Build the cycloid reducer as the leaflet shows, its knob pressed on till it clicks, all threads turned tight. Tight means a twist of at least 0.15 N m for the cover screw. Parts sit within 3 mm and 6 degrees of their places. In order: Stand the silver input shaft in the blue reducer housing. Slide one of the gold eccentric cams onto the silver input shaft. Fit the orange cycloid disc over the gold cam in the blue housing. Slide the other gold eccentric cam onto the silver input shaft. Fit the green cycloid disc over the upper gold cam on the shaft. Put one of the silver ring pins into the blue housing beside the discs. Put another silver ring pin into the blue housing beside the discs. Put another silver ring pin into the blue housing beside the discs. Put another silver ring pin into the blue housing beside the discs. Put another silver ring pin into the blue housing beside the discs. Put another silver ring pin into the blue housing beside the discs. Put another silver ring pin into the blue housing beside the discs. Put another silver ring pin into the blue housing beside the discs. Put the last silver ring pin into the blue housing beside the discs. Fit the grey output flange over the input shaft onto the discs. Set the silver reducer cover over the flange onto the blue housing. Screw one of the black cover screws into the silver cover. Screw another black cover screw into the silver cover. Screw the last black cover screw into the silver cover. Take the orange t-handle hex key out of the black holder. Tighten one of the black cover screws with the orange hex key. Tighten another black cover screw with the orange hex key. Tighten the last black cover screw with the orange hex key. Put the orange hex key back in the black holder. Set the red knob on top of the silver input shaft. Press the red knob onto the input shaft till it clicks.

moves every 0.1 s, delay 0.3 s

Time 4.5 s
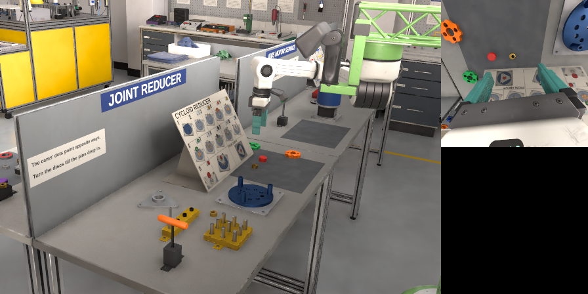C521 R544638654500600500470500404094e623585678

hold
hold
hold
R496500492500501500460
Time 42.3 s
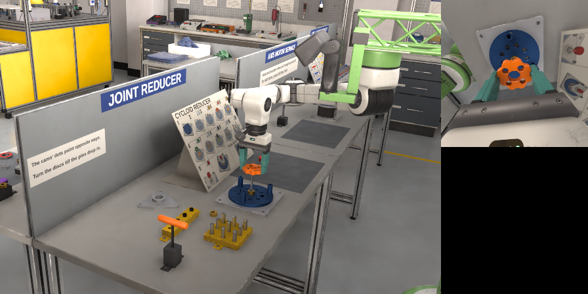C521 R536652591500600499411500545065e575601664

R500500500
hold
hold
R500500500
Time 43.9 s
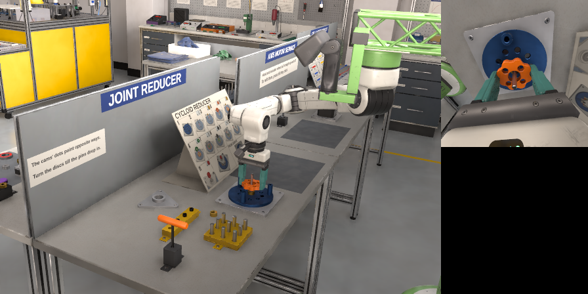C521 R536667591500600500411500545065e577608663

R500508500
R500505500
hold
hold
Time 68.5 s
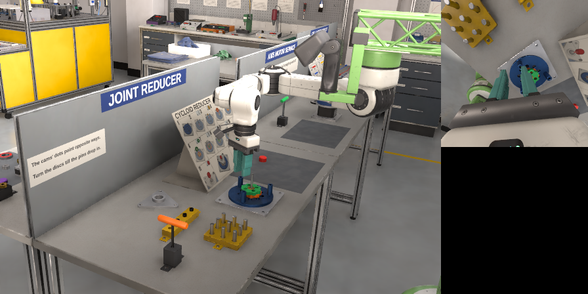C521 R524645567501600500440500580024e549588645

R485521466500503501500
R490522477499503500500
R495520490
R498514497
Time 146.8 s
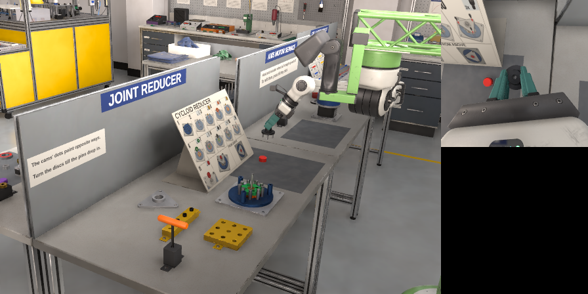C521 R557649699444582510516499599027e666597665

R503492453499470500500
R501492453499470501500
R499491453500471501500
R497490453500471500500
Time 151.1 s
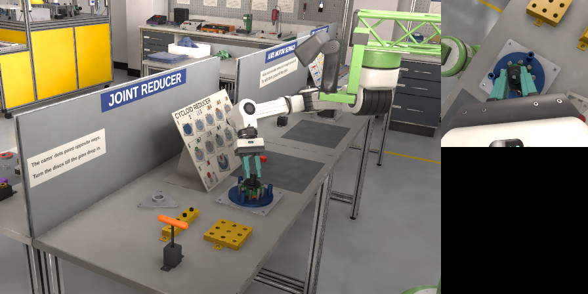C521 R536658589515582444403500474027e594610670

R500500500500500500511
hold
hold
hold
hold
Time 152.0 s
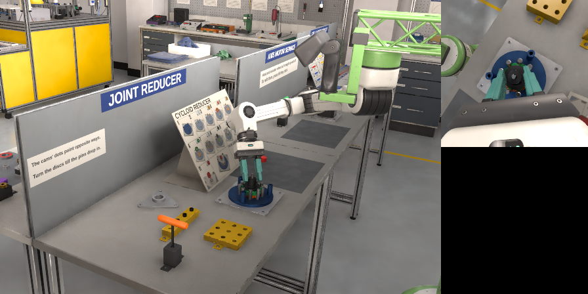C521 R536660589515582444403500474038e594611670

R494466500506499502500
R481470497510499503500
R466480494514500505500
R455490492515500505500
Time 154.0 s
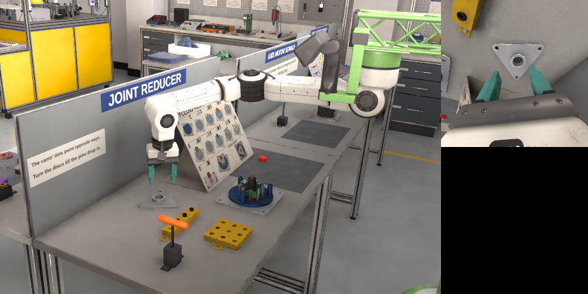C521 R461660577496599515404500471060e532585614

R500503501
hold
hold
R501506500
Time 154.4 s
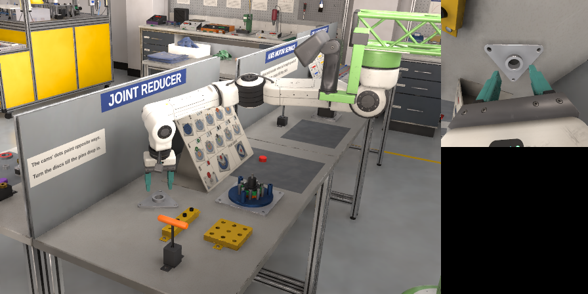C521 R459665577494598520404500471060e530587608

R501512500
R500518500
R500519500
R500516499
R500511499
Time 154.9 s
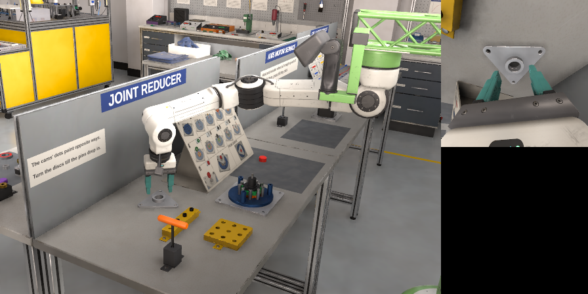C521 R459668577494598520404500471060e530589608

R500505500
hold
hold
hold
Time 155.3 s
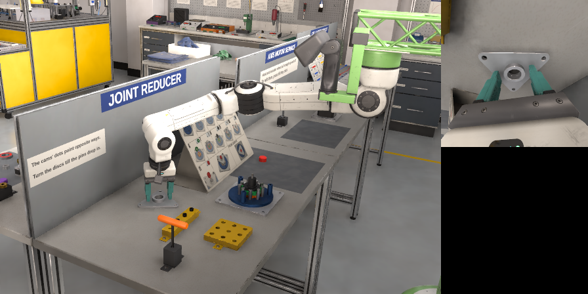C521 R459674577494598520404500471060e530593606

R500499500500500500460
R500499500500500500460
R500499500500500500460
hold
R501500500500500500460
R501500500500500500460
R501500500500500500490
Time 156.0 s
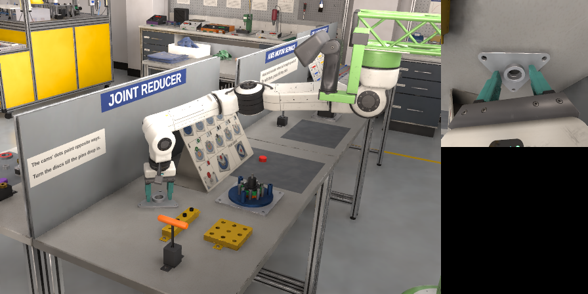C521 R459674577494598520404500471055e530593606

R500500500500500500490
R500500500500500500490
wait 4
R501491500500499500500
R504481501500497500500
R513468503500494500500
R524461505500492500500
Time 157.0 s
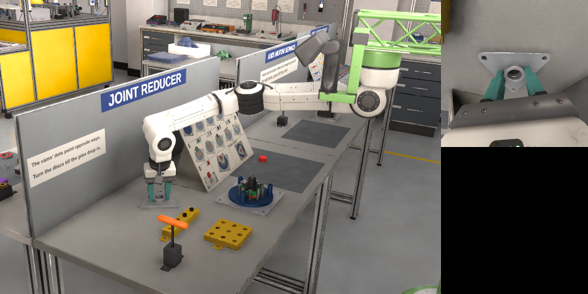C521 R459674577494598520404500471043e530593606

R535460507500491500500
R543464508499492499500
R548469509499493499500
R550473510500493499500
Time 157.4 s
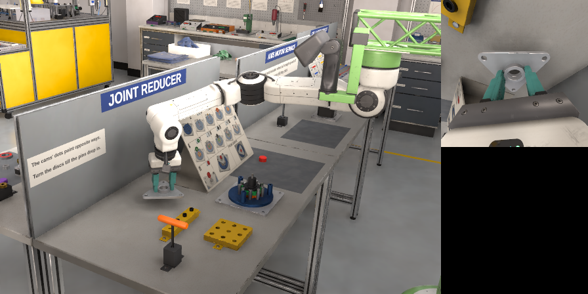C521 R464663578492598520407500464043e532585615

R552477511500493500500
R552480511500493500500
R553482511500493499500
R554485510500493499500
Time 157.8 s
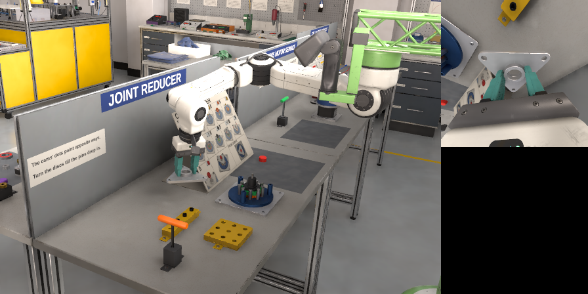C521 R483650581490598518411500454043e540573632

R555488511500493499500
R555491511500493499500
R555496511500492499500
R553501510500491500500
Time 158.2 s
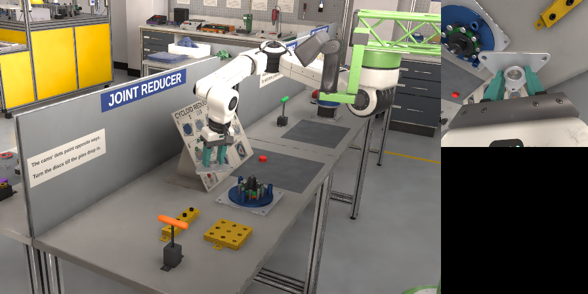C521 R505643585488598517417500445043e551564645

R543510508500490500500
R531517506501491500500
R517517503501494500500
R507513501500497500500
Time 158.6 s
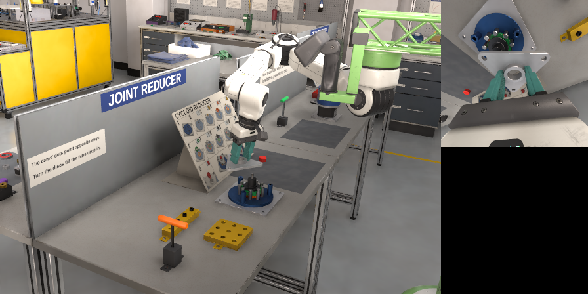C521 R527642590487598516423500436043e562559654

R501507500
hold
hold
hold
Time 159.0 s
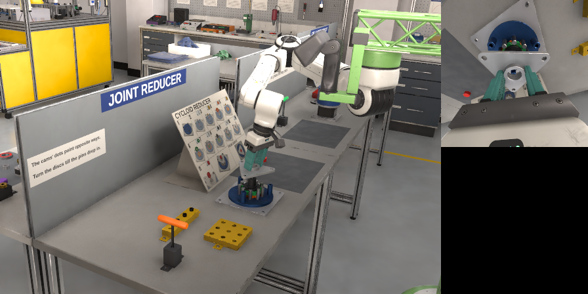C521 R536648591485598515430500429043e564562657

R501505500
R501511500
R500514499
R500512499
R500513499
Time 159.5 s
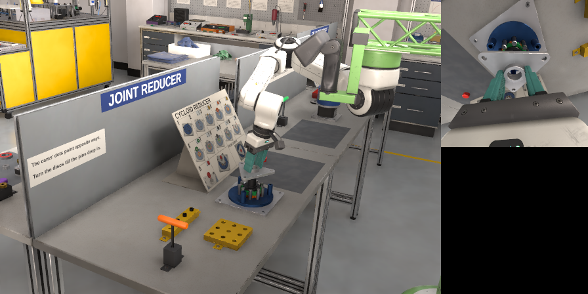C521 R536650591485598515430500429043e564563657

R500514500
R500513500
R500509500
R500505500
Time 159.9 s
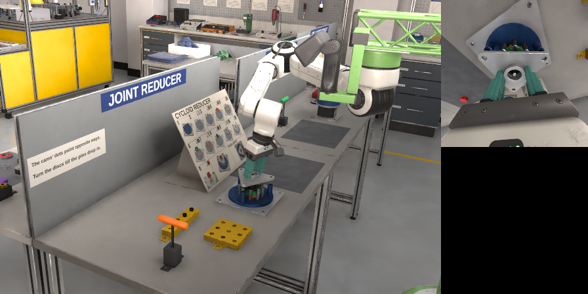C521 R536656591485598515430500429043e562567657

hold
hold
R500500500500500500511
R500499500
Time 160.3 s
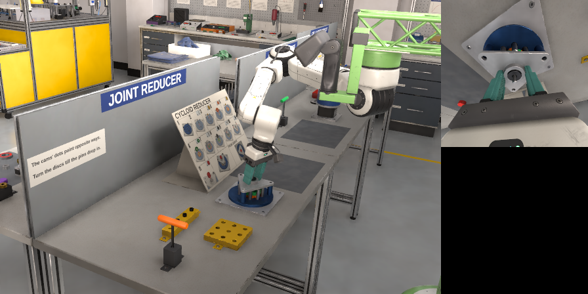C521 R535660591485598515430500429043e561570656

hold
hold
hold
hold
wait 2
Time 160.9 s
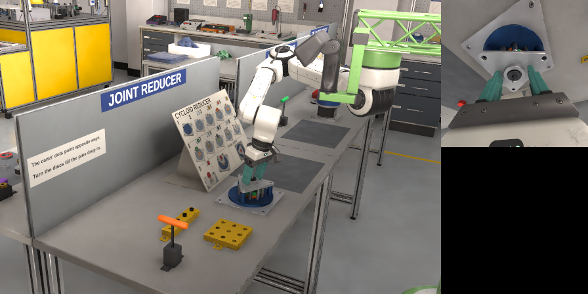C521 R535660591485598515430500429054e561570656

R500491500
R500482500500499500470
R500473499500497499500e507485503
R497471497500494498500
R486477488499487496500
R473486479499481494500
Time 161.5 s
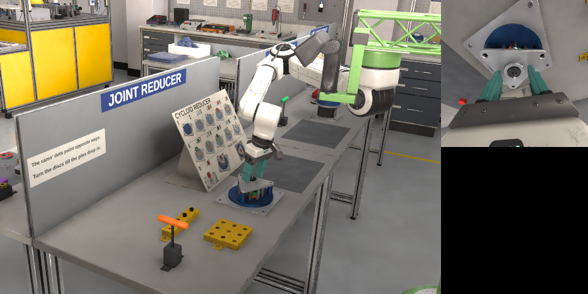C521 R535657591485598515430500428054e562568656

R464496471499479494500
R459502468499480495500
R457507467499482496500
R456510467499484496500
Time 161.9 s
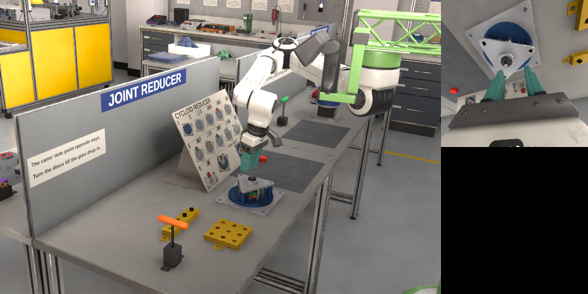C521 R530648586488599511444503418037e561563654

R458512467499484496500
R458514468498484497500
R459516469498483497500
R460519470498482497500
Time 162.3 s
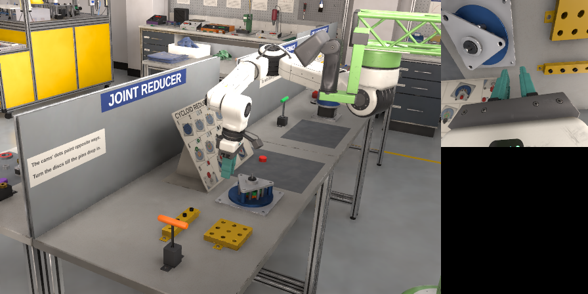C521 R512650573493599507467505406024e548569642

R467521474497480497500
R476523481497481497500
R487526490498487498500
R495528496499493500500
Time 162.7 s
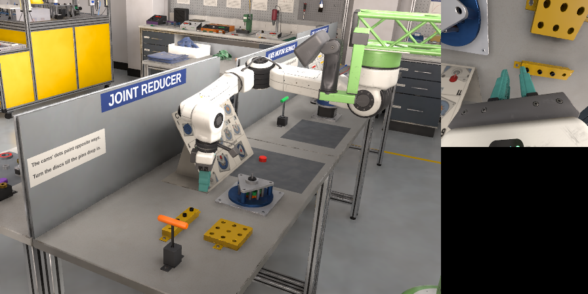C521 R494656561497600504491503400024e537578627

R499523500
R501516500500499500476
R500508500500500500500
R500503500
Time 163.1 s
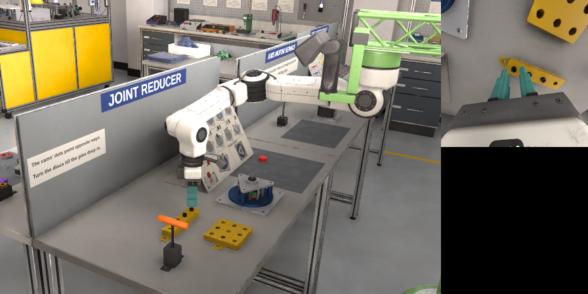C521 R488667556500600500511500401024e534587620

R500500501
hold
hold
hold
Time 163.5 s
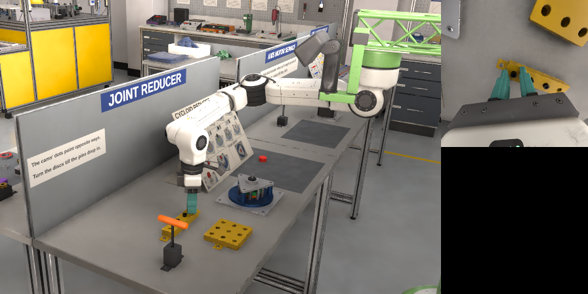C521 R488671555500600500512500401023e534590620

hold
hold
R500491500
R501482500
R502472501500498500500
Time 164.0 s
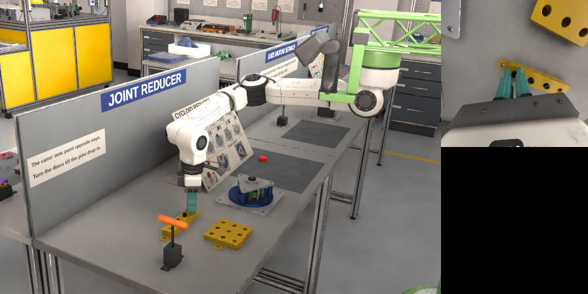C521 R488672556500600500512500401012e534590620

R505468503500495500500
R518470510500490500500
R532477519500487500500
R542483525500487500500
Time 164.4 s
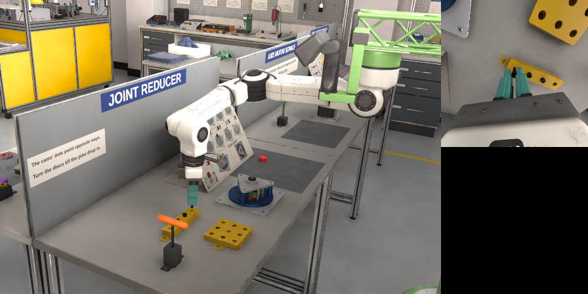C521 R488663556500600500514500401012e534586621

R546487527500488499500
R547490528500489499500
R547491528500490499500
R548493528500491499500
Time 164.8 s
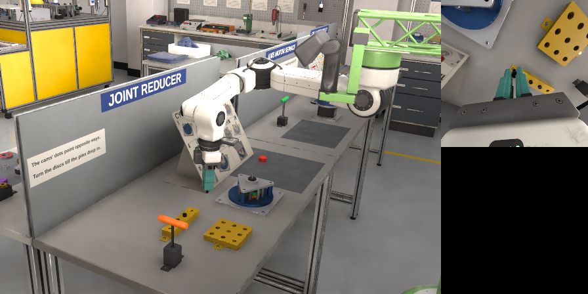C521 R502654563499600500530500405012e540578632

R548495528500491499500
R548497528500491499500
R548498528500490499500
R548500529500489500500
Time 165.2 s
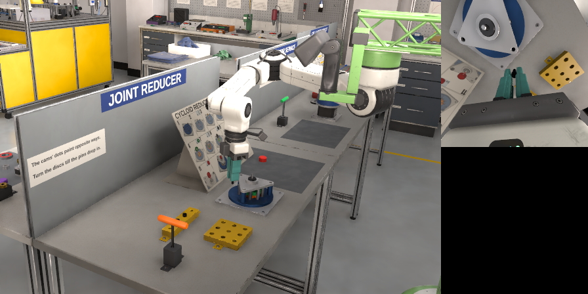C521 R521651575499600500543500410012e551573647

R546502527500488500500
R539507522500488499500
R529510516500488499500
R516511509500491500500
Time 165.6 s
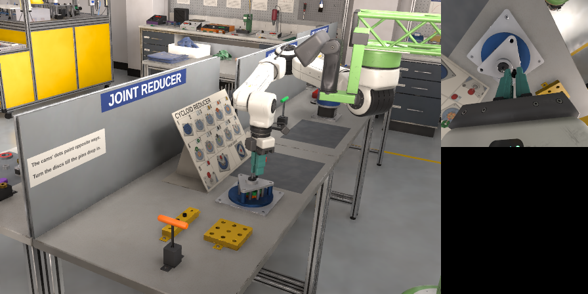C521 R541651586499600500556500417012e566570660

R506510504500495500500
R501507501
R500502500
hold
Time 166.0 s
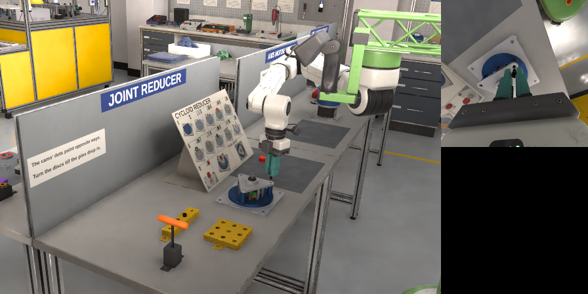C521 R552655591500600500568500427012e576570666

hold
R500501500501495500500
R499502500501490500500
R499502500500487500500
R500503500500488500500e500503501
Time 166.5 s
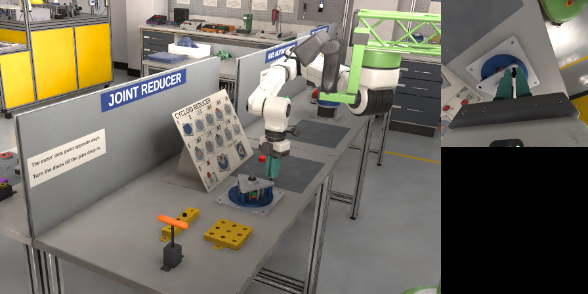C521 R552656592500600500568500427012e576572667

R500506500500492500500
R500508500
R500507500500499500500
R501506500
